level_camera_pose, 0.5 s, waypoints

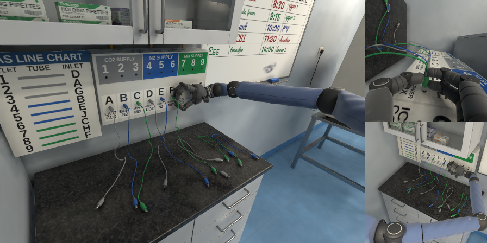R -16 344 876, -87 8 -48, -5 -100 -8, 5, tips 0 -15 159, 15 10 159, -15 14 161. Base. Camera 644, 3 47 88, 100 -7 0
R496586469413508452495400492005t500500500i500500500m500500500 B500500500

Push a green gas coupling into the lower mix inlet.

R496586470413508452495400492000t500519488i500487492m500483490
